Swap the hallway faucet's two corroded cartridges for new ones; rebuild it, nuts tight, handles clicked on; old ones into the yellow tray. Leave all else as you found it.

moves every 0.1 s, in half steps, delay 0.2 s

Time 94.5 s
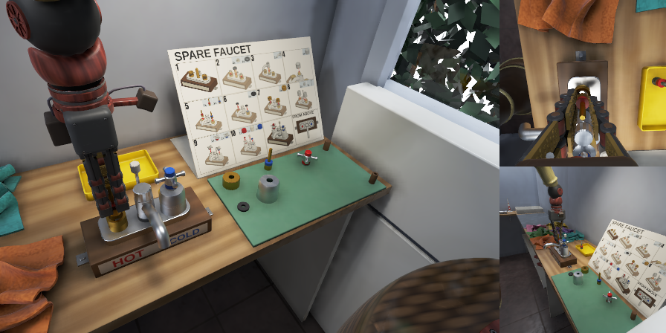C539 R454593334500600500447500585018e506439296

R507504495517500511500
R505502494514500509500
R504502495
R504502495
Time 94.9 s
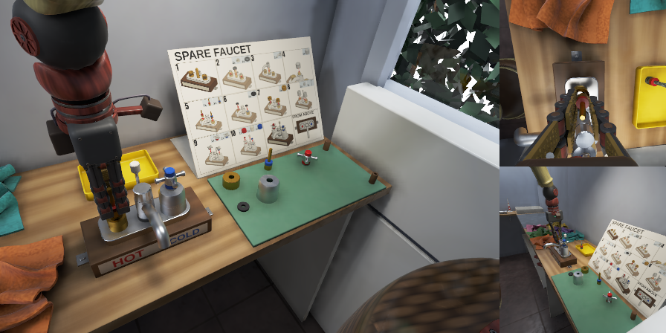C539 R454594334494599510447488584018e508438293

R503502497497500497500
R503502497493500497500
R503502500488500493500
R503506503486500491500
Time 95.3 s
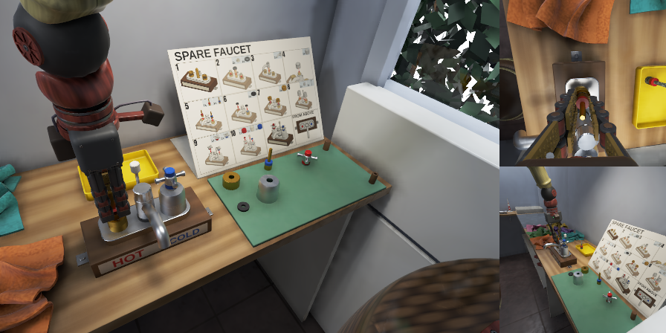C539 R454595333494599510447489584018e508438293

R503510503488500493500
R502512501493500497500
hold
hold
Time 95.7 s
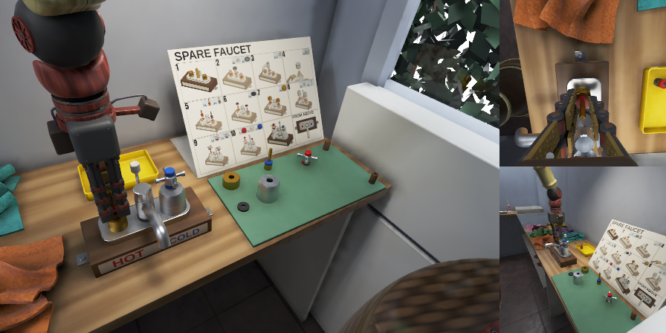C539 R454596334500600500447500585018e505441297

hold
R503502500500500500510
R503498500
R503496500
